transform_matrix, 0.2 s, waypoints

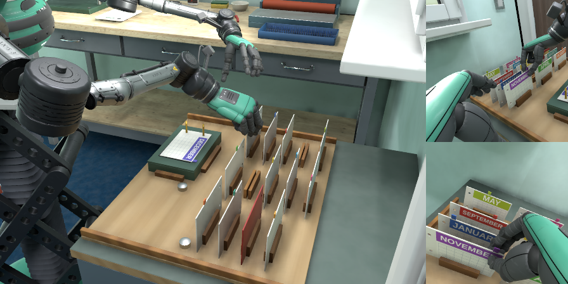R 578 -120 96, 29 23 -93, 88 -45 16, 0, tips 15 40 123, 23 52 125, 6 52 124, -10 41 63, -21 39 57. L 573 129 136, -14 -61 -78, -55 71 -45, 96, tips 15 12 123, 21 -106 124, 4 -106 125, -13 -107 122, -28 -104 102. Base. Camera 446 -974 580, 5 86 -52, 100 -6 0
right matrix: 0.377 0.880 0.289 0.578 0.864 -0.446 0.231 -0.120 0.333 0.162 -0.929 0.096; gripper: 0.000; thumb: 0.015 0.040 0.123; index: 0.023 0.052 0.125; middle: 0.006 0.052 0.124; ring: -0.010 0.041 0.063; little: -0.021 0.039 0.057
left matrix: -0.825 -0.546 -0.142 0.573 -0.362 0.706 -0.608 0.129 0.433 -0.450 -0.781 0.136; gripper: 0.096; thumb: 0.015 0.012 0.123; index: 0.021 -0.106 0.124; middle: 0.004 -0.106 0.125; ring: -0.013 -0.107 0.122; little: -0.028 -0.104 0.102
base: 0.000 0.000 0.000

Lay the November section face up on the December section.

right matrix: 0.392 0.879 0.271 0.578 0.856 -0.456 0.243 -0.121 0.337 0.136 -0.931 0.127; thumb: 0.017 0.060 0.116; index: 0.021 0.042 0.121; middle: 0.005 0.042 0.119; ring: -0.010 0.041 0.061; little: -0.020 0.040 0.054
left matrix: -0.826 -0.546 -0.142 0.573 -0.363 0.706 -0.608 0.129 0.432 -0.451 -0.781 0.137
